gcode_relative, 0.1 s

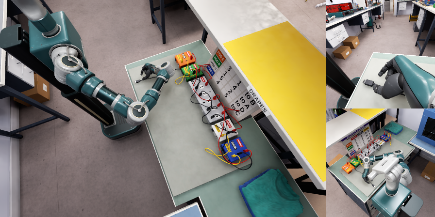R 361 -83 876, -66 3 -75, 5 100 0, 13, tips 15 27 125, 15 66 125, 6 43 74, -10 40 66, -21 39 59. Base. Camera 325 -691 1723, 9 37 -92, 94 -35 -5

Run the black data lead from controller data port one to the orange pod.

G91 G1 X-6.9 Y0.1 Z-5.6
